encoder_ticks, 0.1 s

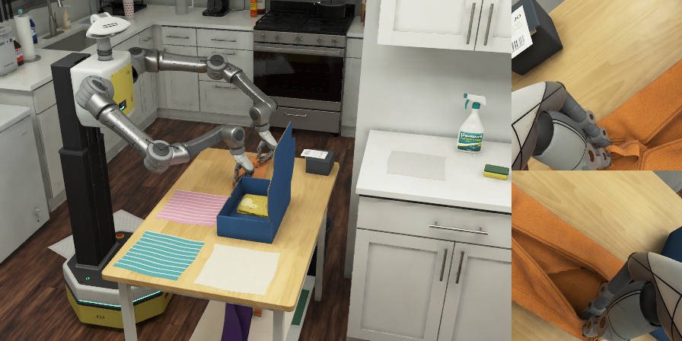R joints 53 28 -55 86 48 -88 58, 667 -93 29, -42 0 -91, 91 0 -42, 0, tips 17 41 136, 25 54 136, 7 54 137, -11 52 131. L joints 84 32 -109 50 -72 51 -148, 728 126 37, -42 0 -91, -91 0 42, 0, tips 17 -40 135, 26 -54 135, 7 -53 136, -11 -51 131. Torso joints 741. Base. Camera 1223 -2333 1245, -19 87 -45, 98 21 0
2646,2363,1424,3029,2592,1046,2713,0,17,41,136,25,54,136,7,54,137,-11,52,131,3008,2409,808,2612,1226,2630,367,0,17,-40,135,26,-54,135,7,-53,136,-11,-51,131,741,0,0,2048

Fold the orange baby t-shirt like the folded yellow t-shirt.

2645,2364,1425,3033,2592,1043,2715,0,19,57,131,24,49,134,6,49,134,-11,52,131,3012,2414,807,2622,1224,2630,373,0,19,-53,132,24,-47,133,6,-48,134,-11,-51,131,741,0,0,2048
